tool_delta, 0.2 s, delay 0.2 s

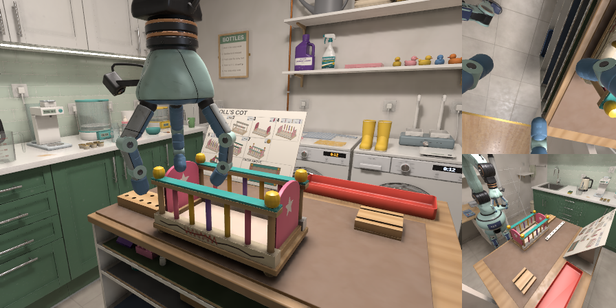R -66 107 333, 1 100 0, 72 -1 69, 84, tips 0 -56 147, 41 24 147, -41 24 147. Base. Camera 354, 0 24 97, 100 1 0

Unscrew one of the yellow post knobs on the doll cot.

R559500512500502553471t500516500i488494500m512493500 B500500500
